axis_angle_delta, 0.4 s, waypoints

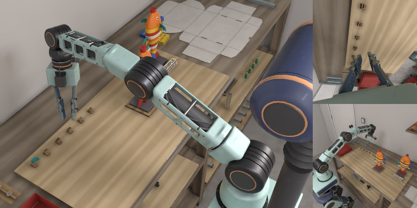R 670 22 152, -12 22 -97, -87 -49 0, 25. Base. Camera -89 658 1121, 38 -61 -70, -85 -53 0

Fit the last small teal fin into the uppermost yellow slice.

position: 3.2 12.9 -5.1; rotation: 0.26 0.07 -0.96 26.8
base: 0.0 0.0 0.0
